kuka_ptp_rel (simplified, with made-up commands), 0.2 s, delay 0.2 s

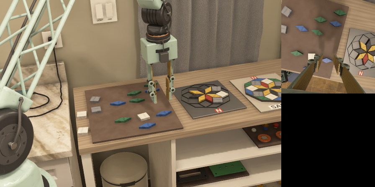R joints -24 42 108 -1 28 -49, 714 307 82, 3 1 -100, 96 -28 2, 49. Torso joints 151. Camera -43 -733 792, 47 74 -48, 83 -56 -6

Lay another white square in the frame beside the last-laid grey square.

PTP_REL {A1 -0.87, A2 -0.25, A3 3.59, A4 0.97, A5 -3.58, A6 -1.98}
